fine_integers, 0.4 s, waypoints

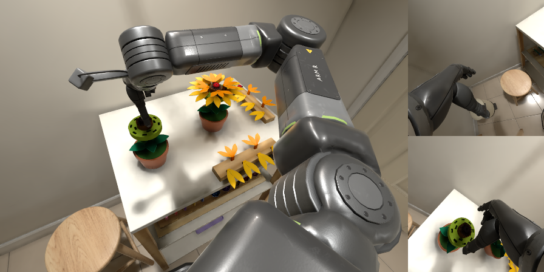R 454 -237 1035, 9 -3 -100, 94 -32 10, 72, tips 15 -12 123, 16 106 124, 6 44 75, -10 40 66, -21 39 59. L 415 260 1095, 0 -1 -100, -99 17 0, 96, tips 15 12 123, 21 -106 124, 4 -106 125, -13 -107 122, -28 -104 102. Base. Head -47 46. Camera 73 -58 1364, 44 -51 -74, -73 -69 4
45413,-23668,103543,24860,17875,865,7152,1468,-1186,12300,1557,10574,12372,593,4358,7464,-1018,4015,6581,-2104,3924,5941,41546,25995,109526,20273,-23965,88,9600,1507,1203,12308,2108,-10566,12423,400,-10620,12530,-1252,-10690,12154,-2812,-10437,10222,0,0,0,-8155,8040

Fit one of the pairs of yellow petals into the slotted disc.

46122,-27501,104111,24878,17913,837,5413,1467,266,12415,1447,9567,12491,599,4336,7421,-1026,4021,6539,-2064,3929,5949,41570,26046,109505,20270,-23961,91,9600,1507,1202,12308,2108,-10566,12423,400,-10620,12530,-1252,-10690,12154,-2812,-10437,10222,-1,-1,1,-8137,8036
